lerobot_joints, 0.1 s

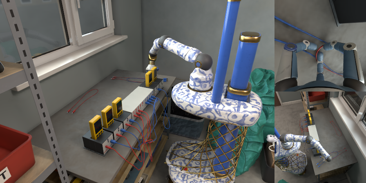R joints 21 73 -30 61 48 73 -91, 543 -263 764, -1 35 -94, 85 50 18, 20, tips 0 -19 133, 16 9 132, -15 9 132. Torso joints 529. Base. Camera -112 1193 1501, 42 -78 -47, -89 -46 -4
{"j1.pos": 21.2, "j2.pos": 72.5, "j3.pos": -30.4, "j4.pos": 60.8, "j5.pos": 48.1, "j6.pos": 72.9, "j7.pos": -91.1, "grip.pos": 14, "thumb_x.pos": 0.0, "thumb_y.pos": -18.5, "thumb_z.pos": 132.5, "index_x.pos": 15.5, "index_y.pos": 8.9, "index_z.pos": 132.4, "middle_x.pos": -15.4, "middle_y.pos": 8.9, "middle_z.pos": 132.1, "t1.pos": 528.8, "forward.pos": 0.0, "left.pos": 0.0, "turn_left.pos": 0.0}

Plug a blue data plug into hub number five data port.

{"j1.pos": 21.2, "j2.pos": 72.8, "j3.pos": -30.3, "j4.pos": 60.7, "j5.pos": 48.1, "j6.pos": 72.6, "j7.pos": -91.0, "grip.pos": 15, "thumb_x.pos": 0.0, "thumb_y.pos": -18.5, "thumb_z.pos": 132.4, "index_x.pos": 15.8, "index_y.pos": 9.1, "index_z.pos": 132.6, "middle_x.pos": -15.9, "middle_y.pos": 8.8, "middle_z.pos": 132.6, "t1.pos": 528.6, "forward.pos": 0.0, "left.pos": -0.1, "turn_left.pos": 0.0}
